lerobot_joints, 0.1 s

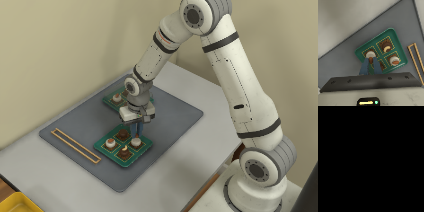R joints 2 34 120 0 26 24, 509 -12 867, 0 0 -100, 43 90 0, 13. Torso joints 526. Base. Camera -72 684 1774, 44 -62 -65, -78 -63 7
{"j1.pos": 1.5, "j2.pos": 33.8, "j3.pos": 120.4, "j4.pos": 0.1, "j5.pos": 25.9, "j6.pos": 23.6, "grip.pos": 11, "t1.pos": 525.8, "forward.pos": 0.0, "left.pos": 0.0, "turn_left.pos": 0.0}

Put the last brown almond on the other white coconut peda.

{"j1.pos": 1.6, "j2.pos": 34.2, "j3.pos": 120.3, "j4.pos": 0.1, "j5.pos": 25.6, "j6.pos": 23.6, "grip.pos": 9, "t1.pos": 525.7, "forward.pos": 0.0, "left.pos": 0.0, "turn_left.pos": 0.0}
